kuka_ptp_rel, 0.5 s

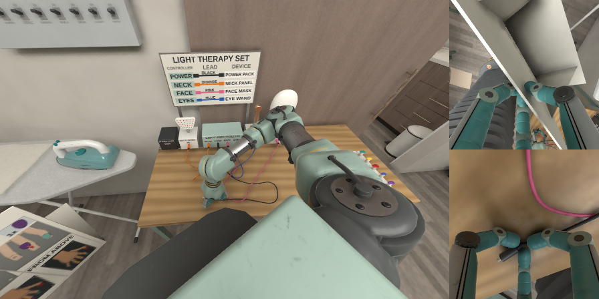R joints 70 43 -106 127 83 -86 -57, 344 -161 849, 3 6 -100, -99 13 -2, 13, tips 0 -15 132, 12 7 129, -13 8 132. L joints 108 81 -83 120 -130 139 8, 345 426 1166, 4 1 -100, 94 34 4, 0, tips 0 9 145, 5 -4 145, -5 -5 145. Torso joints 449. Base. Head -35 48. Camera 88 -44 1483, 55 -38 -74, -57 -82 0

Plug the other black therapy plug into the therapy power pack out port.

R: GRIP(9.2)
R: SET_thumb({thumb_x 0.0, thumb_y 5.4, thumb_z -0.3})
R: SET_index({index_x -1.0, index_y -0.5, index_z -2.5})
R: SET_middle({middle_x 4.2, middle_y -2.4, middle_z -0.7})
L: GRIP(29.5)
